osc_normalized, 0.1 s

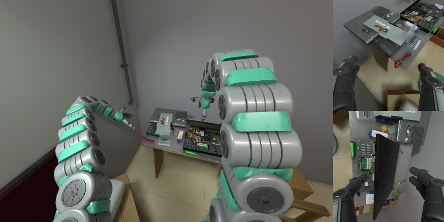R 599 -463 284, 29 -15 -95, 87 -37 32, 94, tips 0 -57 146, 12 54 147, -12 54 147. L 807 -11 161, 7 -70 -71, -99 -10 0, 126, tips 0 75 145, 12 -74 147, -12 -74 147. Camera 34 -28 750, 79 -26 -56, -32 -95 0

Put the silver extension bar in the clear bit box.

[0.118, -0.039, -0.061, 0.003, 0.030, 0.103, -0.26, 0.000, 0.011, 0.000, 0.000, -0.019, -0.013, 0.000, -0.020, -0.012, 0.000, -0.001, 0.000, 0.000, 0.000, 0.000, -1.00, 0.000, 0.000, 0.000, 0.000, 0.000, 0.000, 0.000, 0.000, 0.000]
